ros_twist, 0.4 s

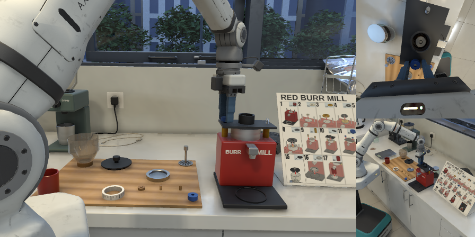R 568 305 1009, 1 1 -100, -12 -99 -1, 33. Base. Camera 154 -308 1158, 39 90 -21, 92 -39 2

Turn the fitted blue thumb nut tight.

twist: {linear: {x: -0.002, y: -0.001, z: -0.001}, angular: {x: -0.01, y: -0.01, z: 2.07}}
gripper: {position: 0.033}
cmd_vel: {linear: {x: 0.000, y: 0.000}, angular: {z: 0.000}}
